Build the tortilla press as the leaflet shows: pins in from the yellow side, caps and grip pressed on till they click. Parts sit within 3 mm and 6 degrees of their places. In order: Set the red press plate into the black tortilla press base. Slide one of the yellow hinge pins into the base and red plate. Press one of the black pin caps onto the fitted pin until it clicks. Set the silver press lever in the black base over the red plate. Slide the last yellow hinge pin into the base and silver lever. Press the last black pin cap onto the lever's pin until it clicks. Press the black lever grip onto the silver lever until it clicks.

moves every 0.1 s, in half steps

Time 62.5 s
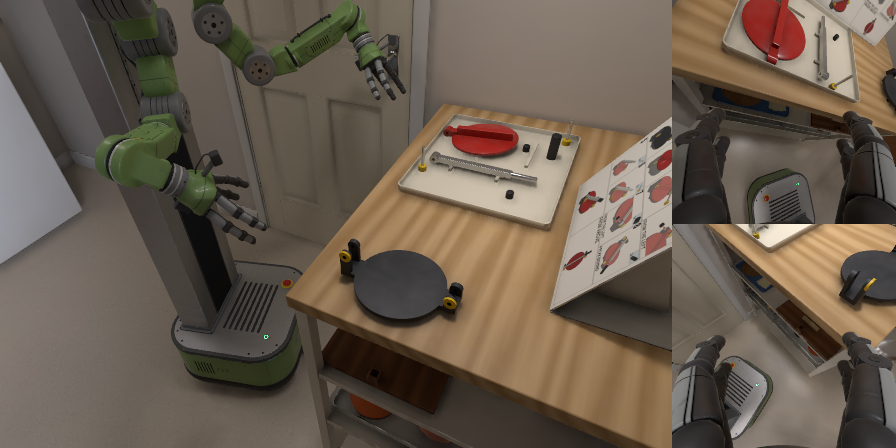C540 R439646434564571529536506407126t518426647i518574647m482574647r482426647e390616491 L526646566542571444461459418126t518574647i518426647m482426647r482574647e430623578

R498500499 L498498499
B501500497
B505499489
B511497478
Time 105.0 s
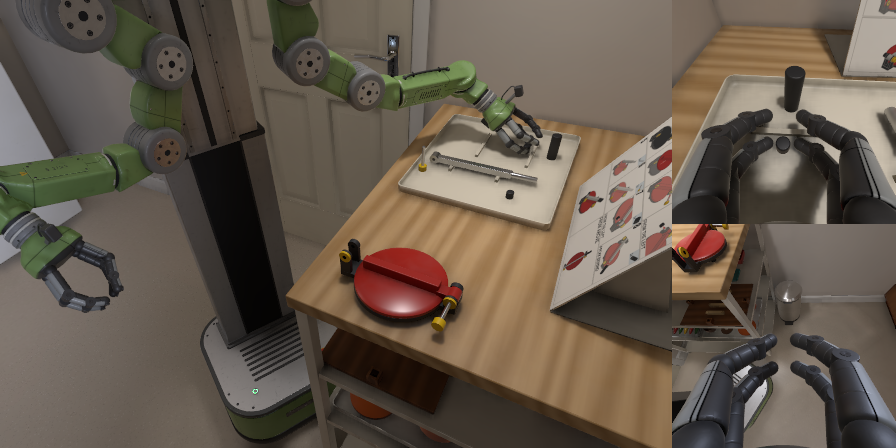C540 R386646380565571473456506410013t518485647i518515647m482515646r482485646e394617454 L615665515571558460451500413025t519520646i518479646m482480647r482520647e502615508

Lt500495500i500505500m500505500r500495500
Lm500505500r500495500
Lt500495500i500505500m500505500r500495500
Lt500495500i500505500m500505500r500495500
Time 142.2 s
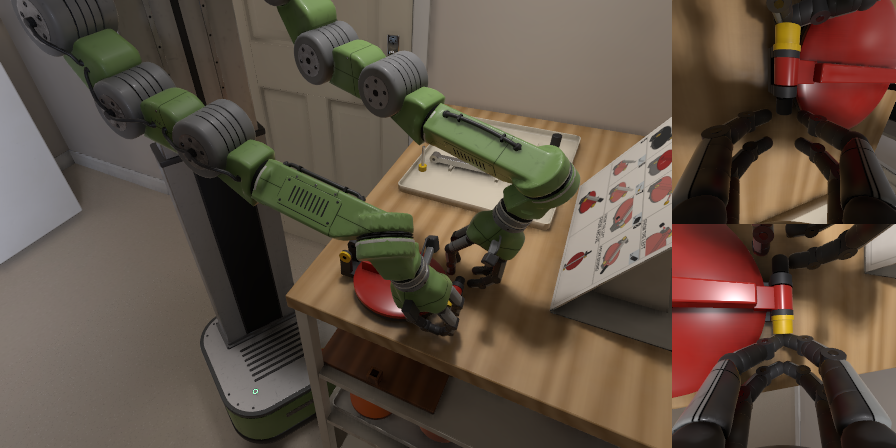C540 R531666373541590512582469453000t518495646i518504647m482504646r482494646e442588406 L546664401467593517418463544027t518521647i518479647m482479647r482521646e515588446

R497496503 L500500511
hold
hold
Lt500497500i500503500m500504500r500498500
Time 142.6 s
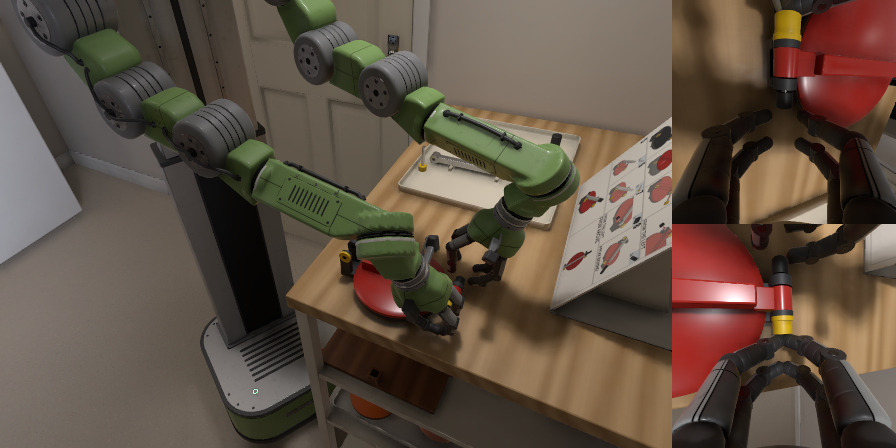C540 R531666373541590512582469453000t518495646i518504647m482504646r482494646e442588406 L547664402467593517418463544026t518521647i518479647m482479647r482521646e515588446

Lt500495500i500505500m500506500r500496500
Lt500495500i500505500m500506500r500496500
Lt500495500i500505500m500506500r500496500
Lt500495500i500505500m500506500r500496500
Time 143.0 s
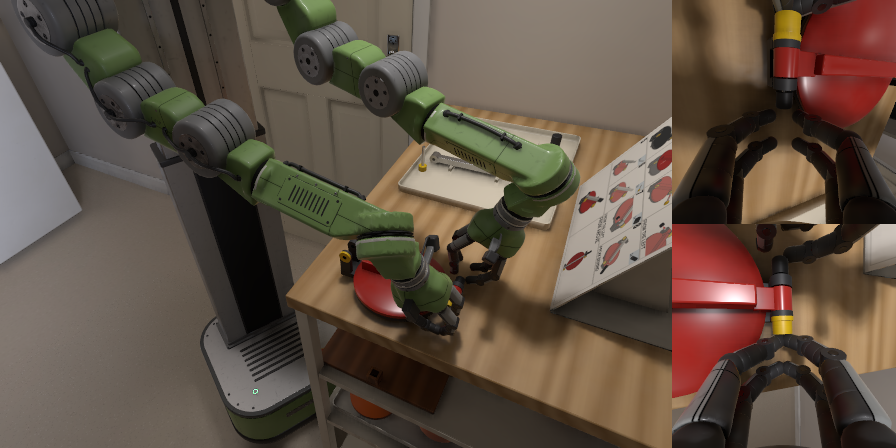C540 R531666373541590512582469453000t518495646i518504647m482504646r482494646e442588406 L547664402467593517418463544015t518515647i518484647m482486647r482517646e515588446

Lt500495500i500506500m500506500r500496500
Lt500495500i500506500m500506499r500496500
Lt500495500i500506500m500506499r500496500
Lt500495500i500506500m500505500r500495500
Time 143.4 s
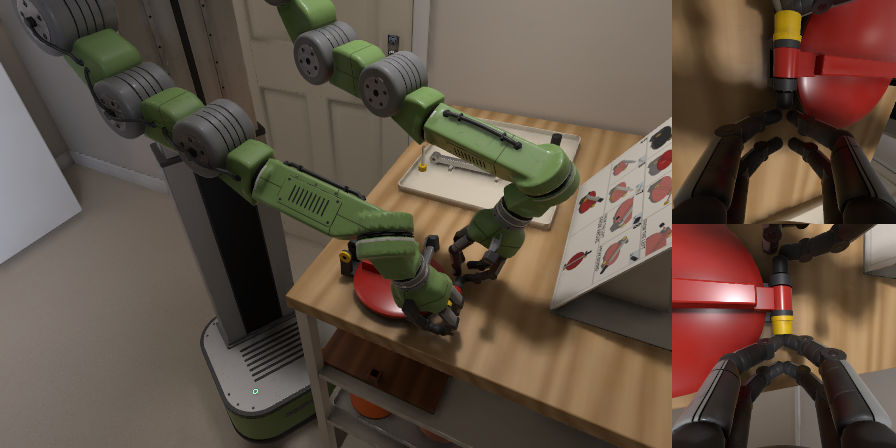C540 R531666373541590512582469453000t518495646i518504647m482504646r482494646e442588406 L547664402467593517418463544002t518509647i518491647m482493647r482512646e515588446

Lt500495500i500505500r500495500
Lm500502500r500495500
Li500503499r500495500
Lt500497499i500506498m500504499r500497499
Lt500495498i500508497m500506498r500495498
hold
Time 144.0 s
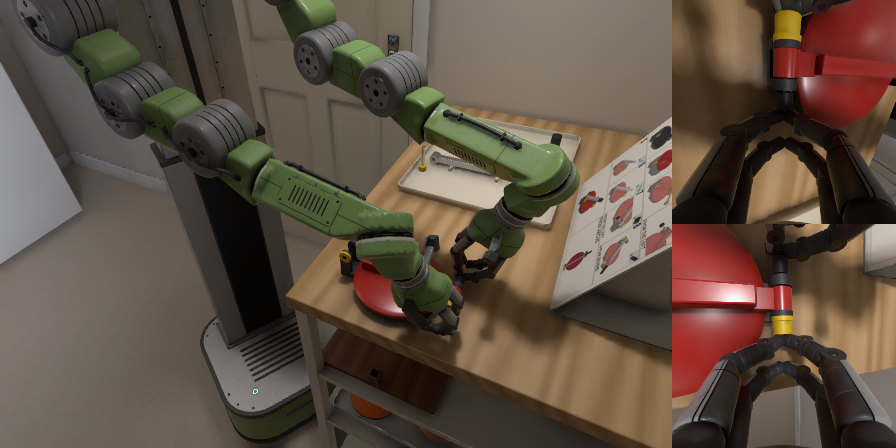C540 R531666373541590512582469453000t518495646i518504647m482504646r482494646e442588406 L547664402467593517418463544000t518506647i518493647m482496647r482508647e515588446

Li500507497r500496498
Lm500505498
hold
Lt500496498i500506497
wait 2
R500498506 L494496498m500505497r500495498
R502498512 L490496492t500496498
R503496514t500521488i500469480m500470480r500530481 L489498489
R504496517t500525485i500464475m500465475r500535476 L489498489t500489495i500516492m500515493r500485493
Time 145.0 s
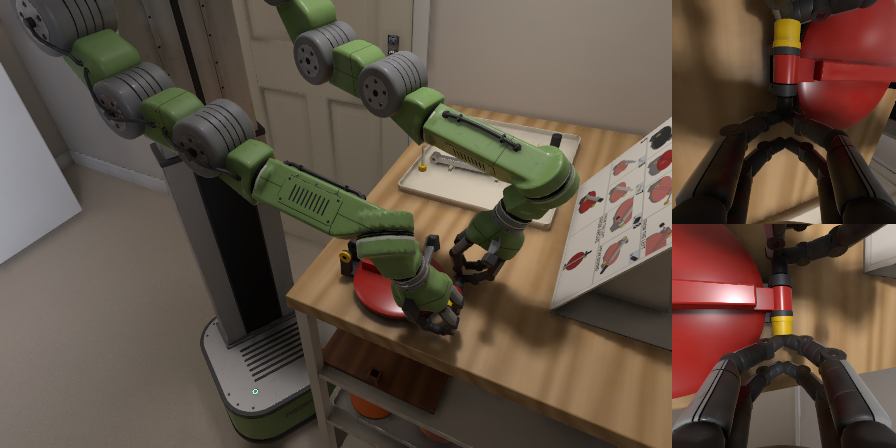C540 R531666373541591512582469452000t518495646i518504647m482504646r482494646e442588406 L546664401467593518418463543000t518506647i518494647m482496647r482508647e515588445

R505498519t500528481i500460468m500461469r500539470 L488498486t501475484i500536475m500534476r500466477
R507498520t500531478i500456463m500457464r500543465 L486498486t501463471i500549454m500547455r500452457
R508498523t500534474i500453457m500454458r500546459 L485496485t501462468i500550450m500548451r500451453
Rt500537470i500451451m500452452r500549453 L485496483t502463470i500551451m500548453r500452455
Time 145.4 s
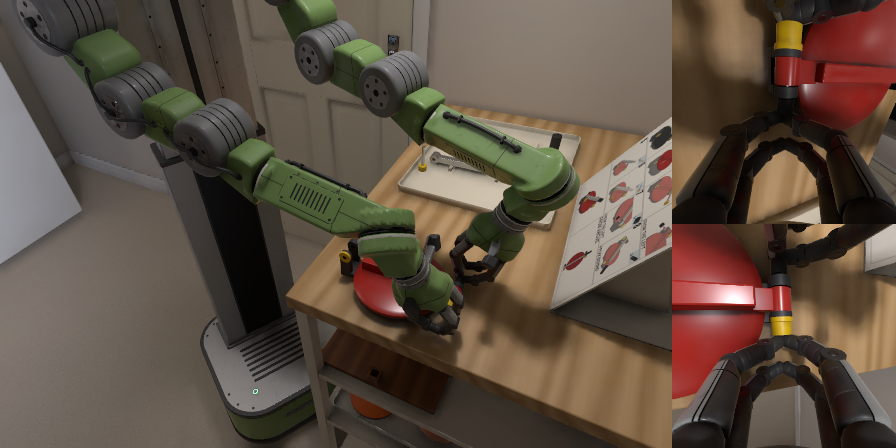C540 R531666373540591511582469452000t518495646i518504646m482503646r482494646e442588407 L546665401467593518418463543000t517503645i518494646m482497645r482506645e515588445

R507498525
hold
Rt501536471
hold
L485496485
hold
L486496486
R506496518 L489496491
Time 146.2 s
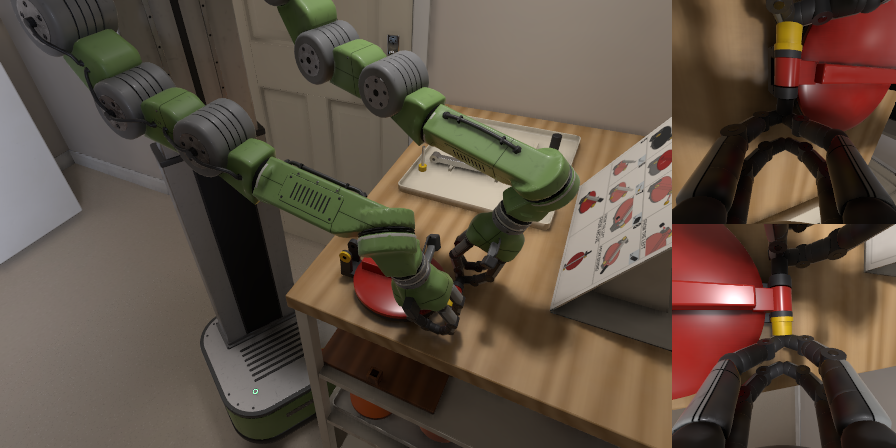C540 R531666373540591510582469452000t518496645i518504646m482503646r482494646e442588407 L546665401467593518418463543000t517503645i518494646m482498645r482506645e515588445

R502496512t500535472i500451453m500452453r500548454 L493496497t502464471i500550452m500547454
R498498506t500527481i500461468m500462468r500539469 L497498503t501473481i500541467m500537469r500461470
R496498500t500507495i500486491m500487491r500515491 L497498507t501494495i500515490m500512491r500485491
R494498498t500491501i500508500m500509500r500494500 L499498508t501510500i500493499m500490500r500506500
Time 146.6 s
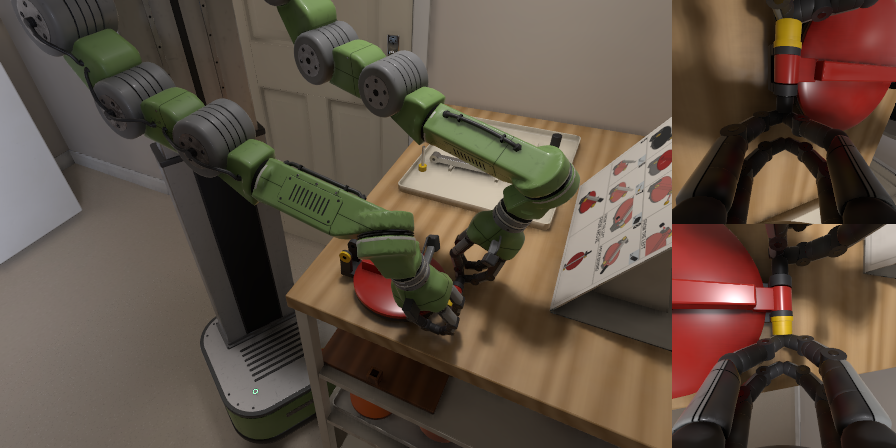C540 R531666373541591512582469452000t518495645i518504646m482504646r482494646e442588406 L546665401467593517418463544000t518504645i518495646m482497645r482506646e515588446

R493496495t500490502i500511501m500511501r500491501 L499498508t501511501i500490500m500488501r500509501
R493498497t500492501i500510501
hold
Rt500499500 Li500498501
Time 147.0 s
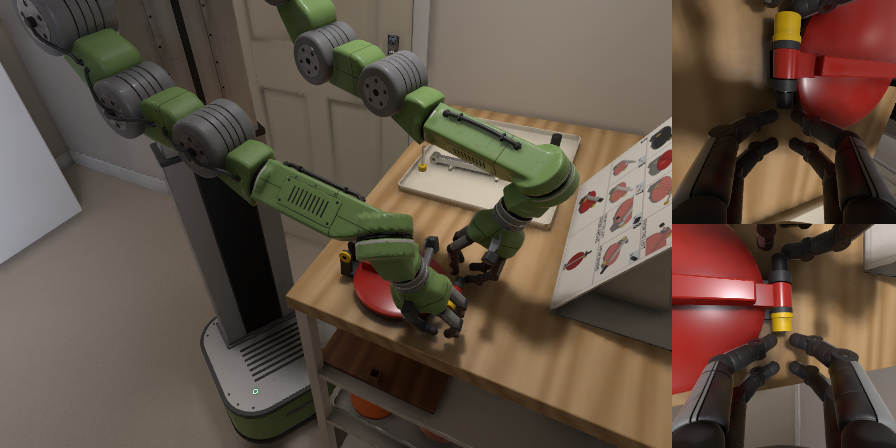C540 R530666372541590512582469453013t518485646i518514646m482514646r482486647e442588406 L547665402467593517418463544013t519515646i518486646m482486646r482514646e515588446

Rr500499500
hold
hold
R493476497 L500482504
R486454492495498502500 L501464507e501492503
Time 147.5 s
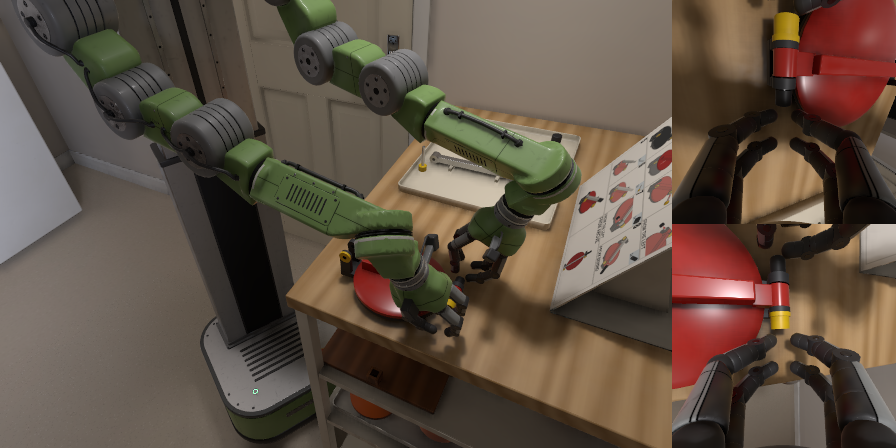C540 R530662371541591512583469453014t518485647i518515646m482514647r482485647e441587406 L547662402467593517418463544014t519515646i518485647m482485646r482515646e515588446

R467446484479486504500e475510513 L505448513501498498500e501494507
R446452480465470505500 L512444522503496499500t500503500i500497500m500497500r500503500
R425468478453452509500 L525446534503490499500t500509500i500491500m500491500r500509500
R414478473447440513500 L534452542502486501500
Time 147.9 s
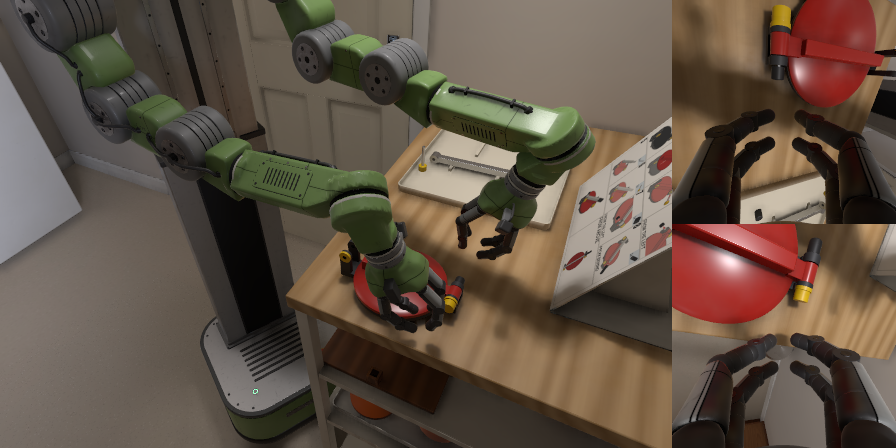C540 R517654366535593495593464487014t518485647i518515646m482514647r482485647e432593411 L552651408467593516415463539025t519521646i518480647m482480646r482520646e516584450

R408486471450432516500 L532466537500488500500
R405486467453428520500 L522478524500492500500e516492509
R403486467458424524500 L508488512e510500502
R400486465463420526500 L499494502e505500498
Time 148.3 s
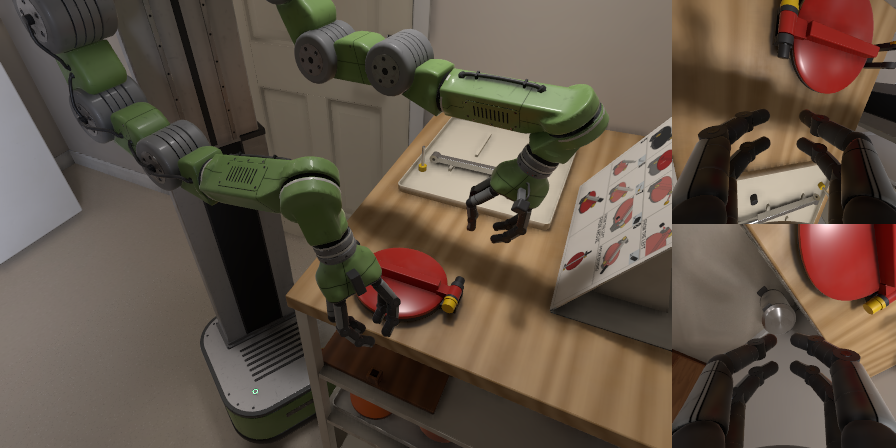C540 R497650359529594481586484548014t518485647i518515646m482514647r482485647e419601417 L557647412466593514414463534032t519524646i518476647m482476646r482524646e519581453

R398486464470418526500 Le503500497
R398486464473416528500
R398484464475414529500
R400484465476416527500
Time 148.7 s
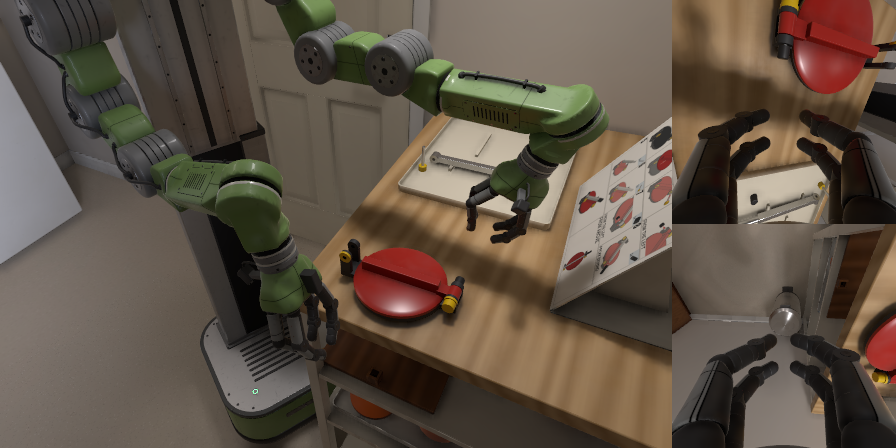C540 R475647350523595478540511591014t518485647i518515646m482514647r482485647e409605419 L556647412466593515414463534032t519524646i518476647m482476646r482524647e519581453

R399486467478416528500
R399486467478416528500
R403486467476420527500 L497498501
R409486469476428527500
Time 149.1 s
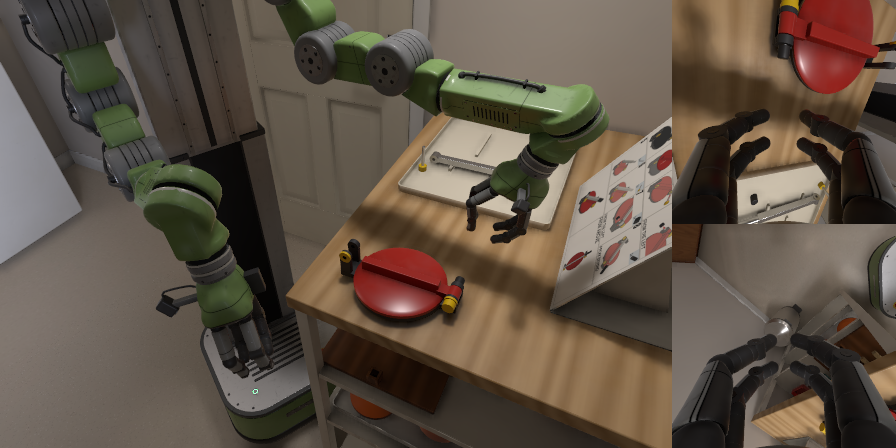C540 R454644343519595474477530593014t518485647i518515646m482514647r482485647e401608420 L557647412466593515414463534032t519524646i518476647m482476646r482524647e519581453

R429490477480444522500
R453494487488462514500
R476496495492480508500
R492498499
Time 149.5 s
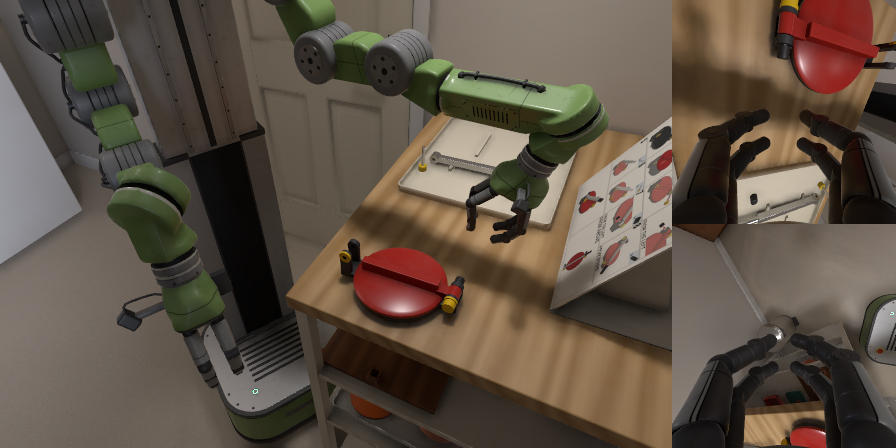C540 R445643340518594470452534581014t518485647i518515646m482514647r482485647e397610421 L556647412466593515414463534032t519524646i518476647m482476646r482524647e519581453

hold
hold
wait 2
B498498504
B493490516
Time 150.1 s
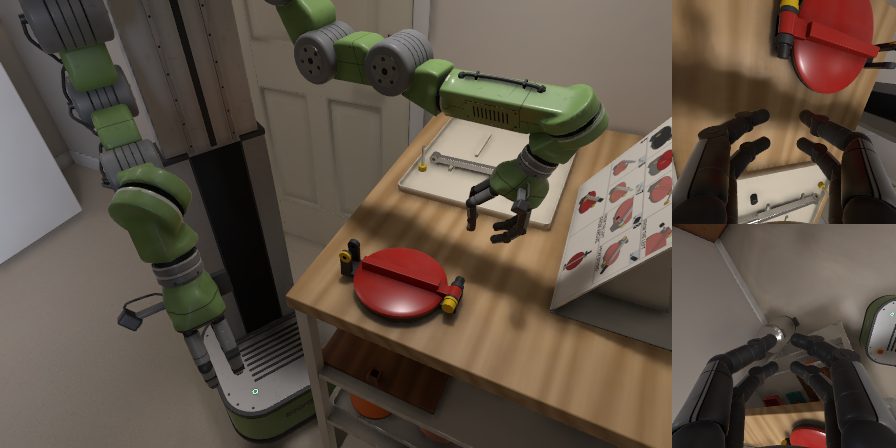C540 R445643340517594470452534581014t518485647i518515646m482514647r482485647e397610421 L557647413466593514414463534032t519524646i518476647m482476646r482524647e518581453

B487480533
B481470549
B477464559
B476461564
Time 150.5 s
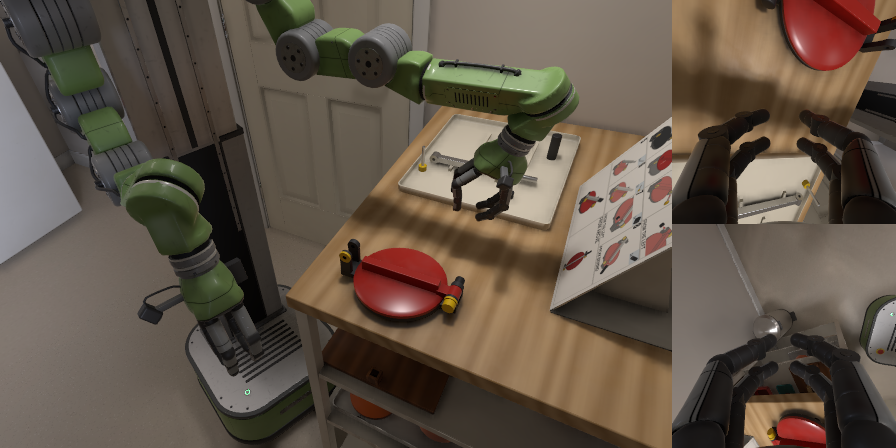C540 R451643346521594473442534574014t518485647i518515646m482514647r482485647e392610420 L551647433464593510410463522032t519524646i518476647m482476646r482524646e507581468

B476461564
B478464559
B481470549
B487479536
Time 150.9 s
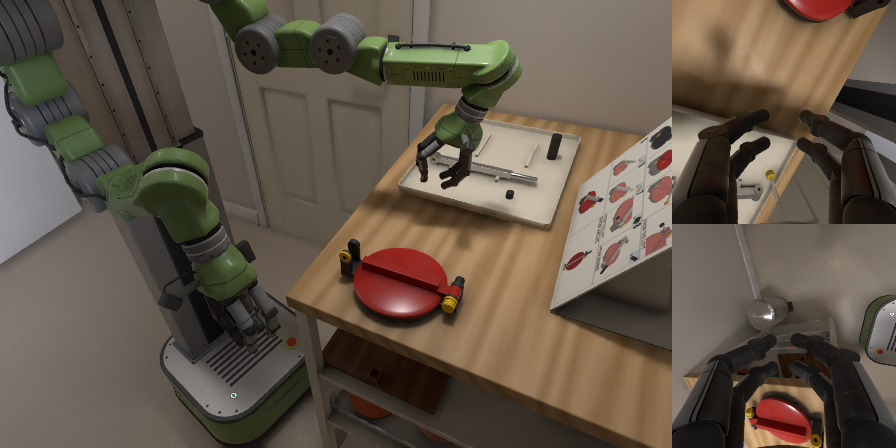C540 R456643354526594477430534562014t518485647i518515646m482514647r482485647e386610416 L539647457463593503407463505032t519524646i518476647m482476646r482524647e491581484

B493490519
hold
hold
hold
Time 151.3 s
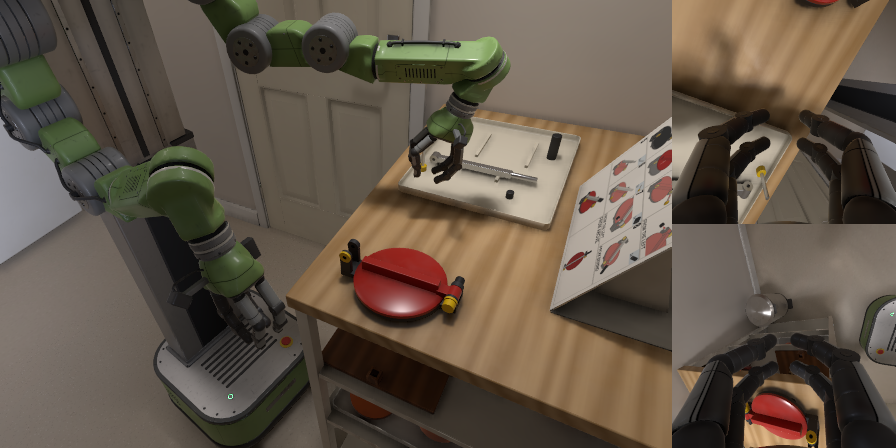C540 R458643355526594478428534560014t518485647i518515646m482514647r482485647e385610415 L537647462463593502407463502032t519524646i518476647m482476646r482524646e488581486

hold
hold
hold
hold
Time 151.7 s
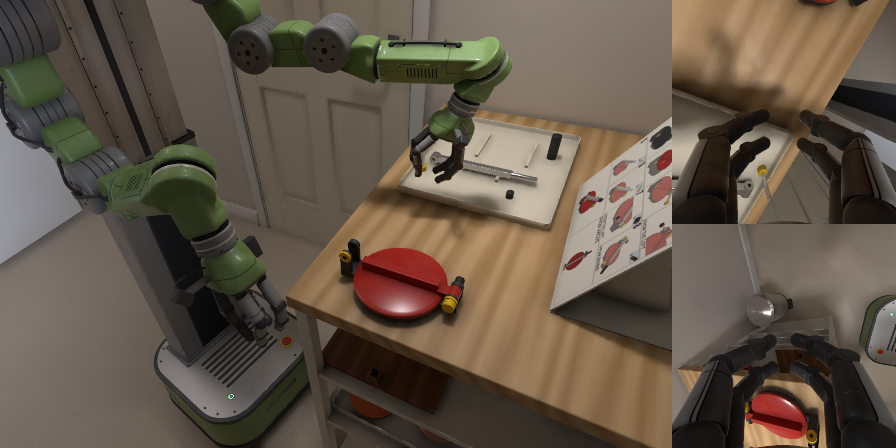C540 R458643355527594478428534560014t518485647i518515646m482514647r482485647e385610415 L537647462463593502407463502032t519524646i518476647m482476646r482524646e488582487

hold
hold
L503500503501498498500
L514502519503486493500
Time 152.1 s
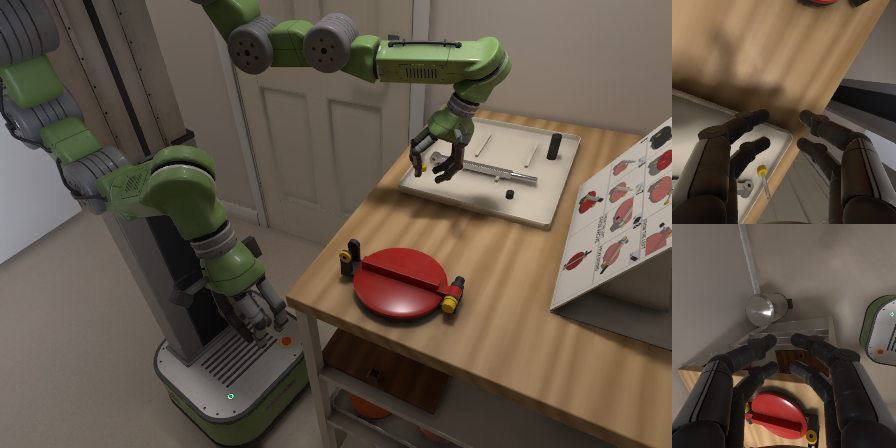C540 R458643355526594478428534560014t518485647i518515646m482514647r482485647e385610415 L538647462463593502407463502032t519524646i518476647m482476646r482524646e488582487

L529506536506472485500
L551510554507454477500
L568514571509438469500
L579518582507430466500
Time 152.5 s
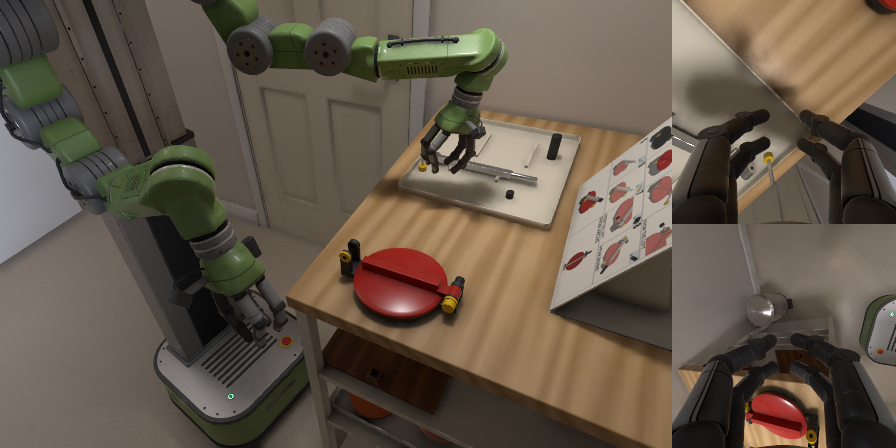C540 R458643355527594478428534560014t518485647i518515646m482514647r482485647e385610415 L549650473479598497407479468032t519524646i518476647m482476646r482524646e487586493

Re503498497 L582520584503428467500e500538543
L581518581499430467500
L573516574495434470500
L556510558494448474500
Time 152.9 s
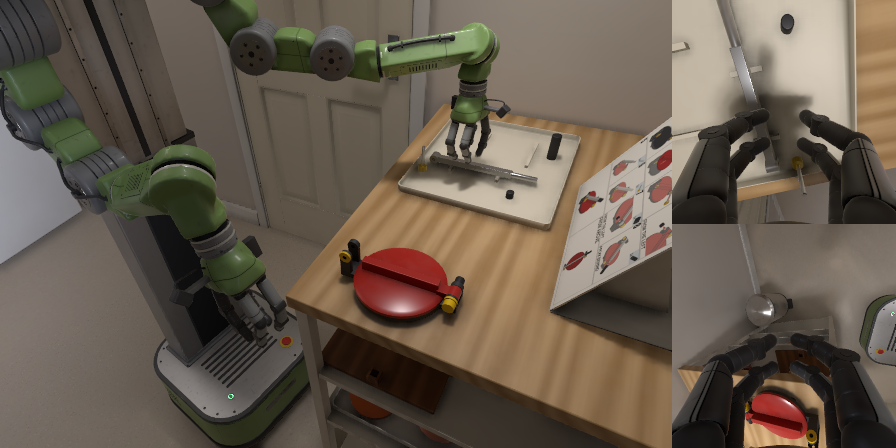C540 R458643355527594478428534560014t518485647i518515646m482514647r482485647e385610415 L568655491504600492434497425032t519524646i518476647m482476646r482524646e488592502

L536506539495464481500
L516502519498482490500
hold
L498498499
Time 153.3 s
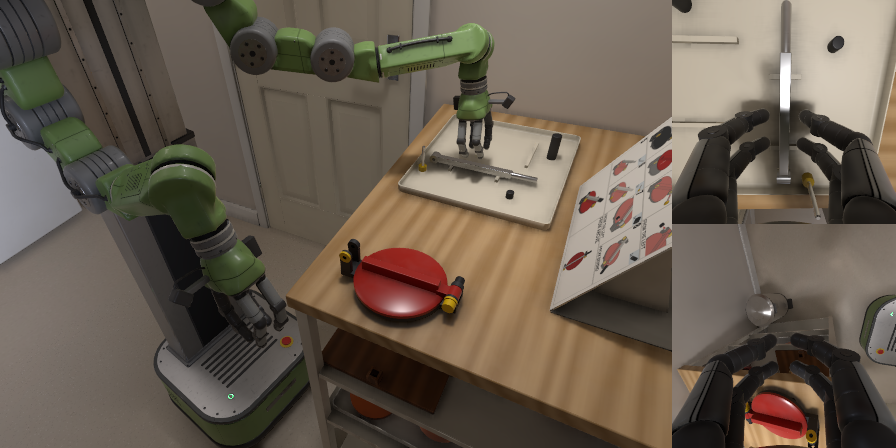C540 R458643355527594478428534560014t518485647i518515646m482514647r482485647e385610415 L573656496513599491447500415032t519524646i518476647m482476646r482524646e487594505

L498498499501500498500
hold
Re500490500 L498500499e503488499
L499512497e505490498
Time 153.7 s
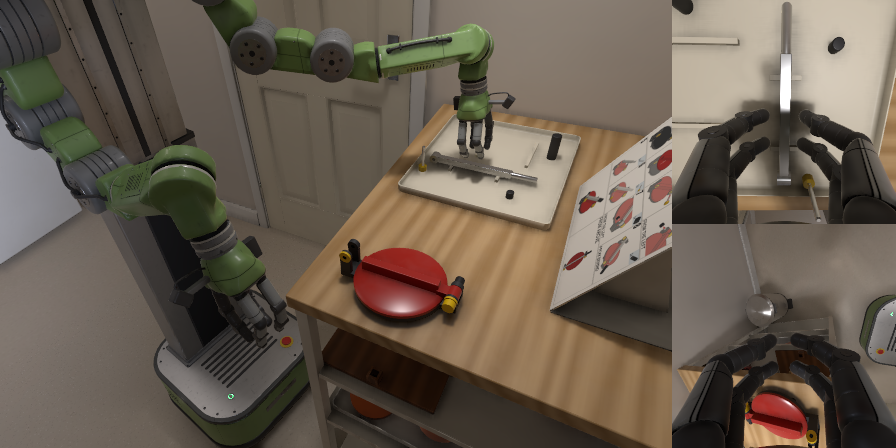C540 R458643355526594478428534560014t518485647i518515646m482514647r482485647e385609415 L574656496514599492447500415032t519524646i518476647m482476646r482524646e487593505

L500526496500498500500e508502497
L500534496
L504530495t500498500i500503500m500502500r500498500
L502530496t500494499i500509498m500508498r500492498
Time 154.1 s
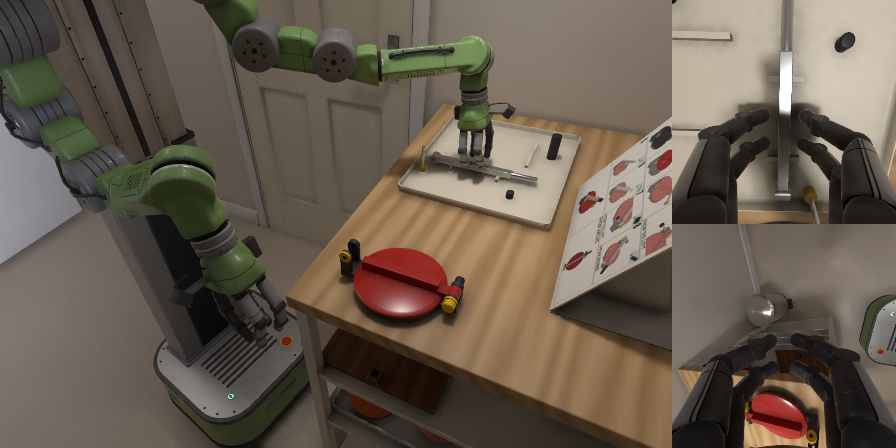C540 R458643355527594478428534560014t518485647i518515646m482514647r482485647e385609415 L574663495514599492448500415031t519524646i518476647m482476646r482524646e489594504

L501526498t500498500i500502500m500502500r500498500
L498514499t500494498i500509497m500509497r500491497
Lt500501501i500497501m500498501r500502501
hold
